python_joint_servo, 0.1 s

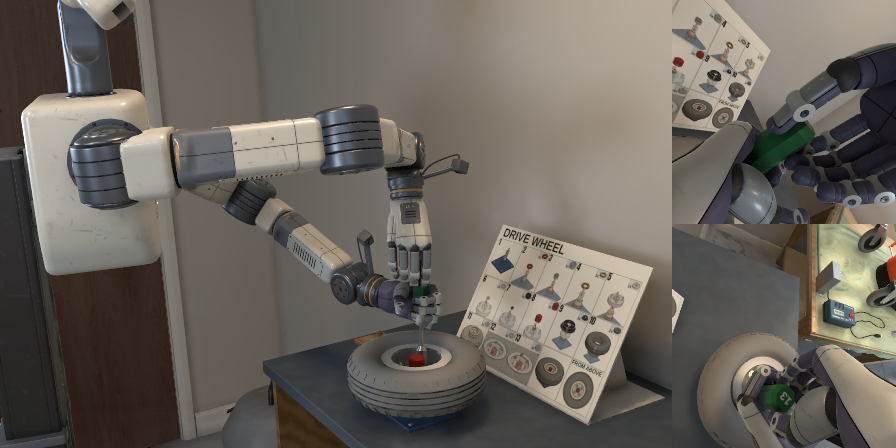R joints 93 12 -105 73 93 -94 165, 587 -51 1108, 9 32 -94, -23 -91 -33, 24, tips 15 31 124, 21 74 126, 3 66 125, -13 63 122, -28 65 109. L joints 58 21 -98 73 58 23 97, 577 -112 1056, -15 -99 -4, -99 15 6, 14, tips 15 -7 125, 20 -36 81, 6 -35 80, -9 -30 78, -18 -33 71. Torso joints 879. Base. Camera 85 -1429 1562, 24 94 -24, 96 -26 -6
right.servo_j([1.631, 0.204, -1.836, 1.272, 1.620, -1.642, 2.876])
right.gripper.move(0.024)
right.move_thumb(0.015, 0.031, 0.124)
right.move_index(0.021, 0.074, 0.126)
right.move_middle(0.003, 0.066, 0.125)
right.move_ring(-0.013, 0.063, 0.122)
right.move_little(-0.028, 0.065, 0.109)
left.servo_j([1.007, 0.374, -1.706, 1.266, 1.018, 0.393, 1.696])
left.gripper.move(0.014)
left.move_thumb(0.015, -0.007, 0.125)
left.move_index(0.020, -0.036, 0.081)
left.move_middle(0.006, -0.035, 0.080)
left.move_ring(-0.009, -0.030, 0.078)
left.move_little(-0.018, -0.033, 0.071)
torso.move(0.879)
base.move(0.000, 0.000, 0.000)

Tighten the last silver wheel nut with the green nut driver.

right.servo_j([1.629, 0.205, -1.834, 1.274, 1.621, -1.636, 2.877])
right.gripper.move(0.009)
right.move_thumb(0.017, 0.048, 0.118)
right.move_index(0.020, 0.056, 0.122)
right.move_middle(0.004, 0.059, 0.122)
right.move_little(-0.027, 0.065, 0.109)
left.servo_j([1.069, 0.360, -1.815, 1.273, 1.223, 0.446, 1.569])
left.move_index(0.021, -0.037, 0.081)
left.move_ring(-0.009, -0.029, 0.077)
left.move_little(-0.017, -0.033, 0.071)
